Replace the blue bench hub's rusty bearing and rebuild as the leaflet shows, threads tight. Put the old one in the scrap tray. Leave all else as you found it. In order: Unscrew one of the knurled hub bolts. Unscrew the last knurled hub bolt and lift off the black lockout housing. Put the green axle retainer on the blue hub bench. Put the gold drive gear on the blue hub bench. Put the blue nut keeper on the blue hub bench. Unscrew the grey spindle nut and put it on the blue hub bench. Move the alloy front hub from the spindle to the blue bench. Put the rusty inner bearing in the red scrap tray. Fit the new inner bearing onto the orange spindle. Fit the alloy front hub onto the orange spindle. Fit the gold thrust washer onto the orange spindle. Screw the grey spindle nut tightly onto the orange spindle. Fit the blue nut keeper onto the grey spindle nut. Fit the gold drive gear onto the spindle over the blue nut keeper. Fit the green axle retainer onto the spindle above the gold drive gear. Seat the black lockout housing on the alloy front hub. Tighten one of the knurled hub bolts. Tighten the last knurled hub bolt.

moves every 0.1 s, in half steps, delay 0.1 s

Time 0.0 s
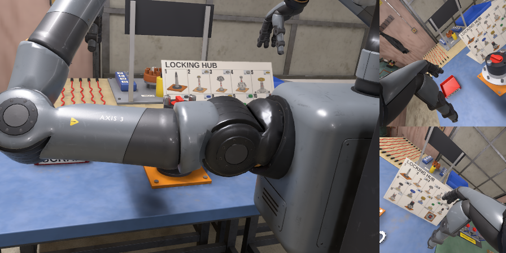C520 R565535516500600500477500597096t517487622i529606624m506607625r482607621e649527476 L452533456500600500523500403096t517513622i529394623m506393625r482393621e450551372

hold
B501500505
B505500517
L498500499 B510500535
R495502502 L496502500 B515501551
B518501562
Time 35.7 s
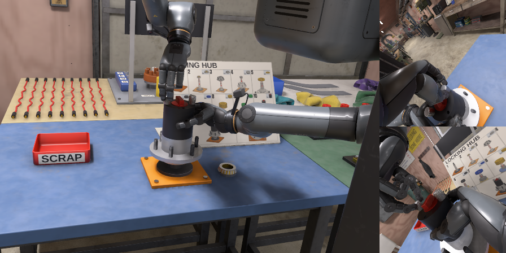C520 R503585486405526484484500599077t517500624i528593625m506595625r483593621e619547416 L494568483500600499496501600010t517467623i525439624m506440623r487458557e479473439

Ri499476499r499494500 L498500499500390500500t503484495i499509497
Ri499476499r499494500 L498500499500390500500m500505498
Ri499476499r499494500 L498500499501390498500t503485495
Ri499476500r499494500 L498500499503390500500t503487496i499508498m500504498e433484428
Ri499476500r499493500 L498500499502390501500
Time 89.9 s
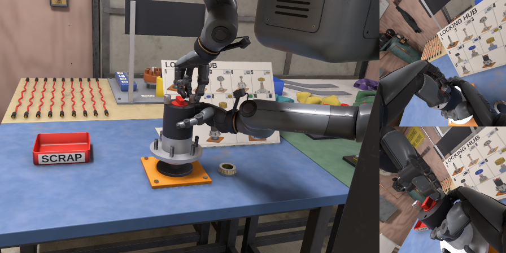C520 R503585486405526484484500599077t517501624i528594624m506595624r483594621e619547416 L510568488500600500563500422025t517473624i525432625m506432625r487460567e488446439

Ri502475500m499486499r495493501 Lt500495500i499506500m500505500
Ri502475500m499486499r495494500 L502498501500496500500t500500499i500501500m500506500
Ri502475500m499486499r495494500 L500498500500492500500t501490497i500505498m500504498
Ri502475500m499486499r495494500 L500500500500482500500t503476491i499513495m500509495r500500497
Ri502475500m499486499r495493501 L502500501500454500500t504468487i499517494m500512493
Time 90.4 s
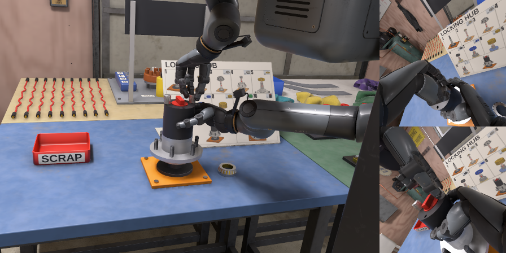C520 R503585486405526484484499599077t517501624i528594624m506595624r483594621e619547416 L511567488500600500565500424014t517470624i525439625m506440625r487460567e488446439

Ri502475500m499486499r495493501 L502498501500424500500t504474490i499514495m500510495r500500497
Ri502475500m499486499r495493501 L499498502500404500500t505472489i499515494m500511495r500500497
Ri502475500m499486499r495493501 L499498502500394500500t506470487i499517493m500513494r500500497
Ri502475500m499486499r495494500 L500500500500392500500t506468486i499518493
Ri502475500m499486499r495494500 L500500500500390500500r500500497
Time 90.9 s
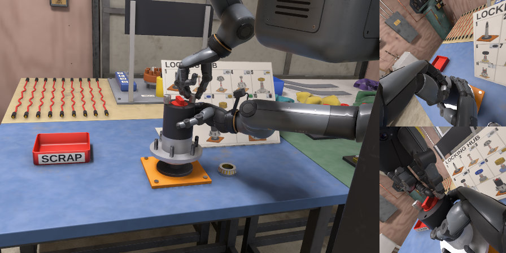C520 R503585486405526484484500599077t517501624i528594624m506595624r483594621e619547416 L511567489500600500599500486010t516467623i525441625m506441624r487459562e492456444

Ri502475500m499486499r495494500 L500500500500390500500t505470487i499517493
Ri502475500m499486500r495493501 L500502500500392500500t505472488i499517493m500512494r500499497
Ri502475500m499486500r495493501 L500502500500392500500t505474489i499516493m500511494
Ri502475500m499486499r495493501 L500500500501392498500t505475490i499515494m500510495r500499498
Ri502475500m499485499r495493500 L497500500501392498500t505476490r500499499
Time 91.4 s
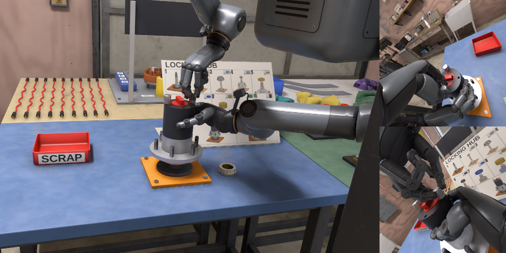C520 R503585486405526484484500599077t517501624i528594624m506595625r483594621e619547416 L511568489499600500561501579010t516467623i525440625m506441624r487459558e492473446

Ri502475500m499486499r495494500 L497500500501392498500t504477491r500499499e469536487
Ri502475500m499486499r495494500 L498500499500392500500r500499499
Ri502475500m499486499r495493501 L498500499500392500500
Ri502475500m499486499r495493501 L498500499501392498500
Ri502475500m499486499r495493501 L498500499501392498500
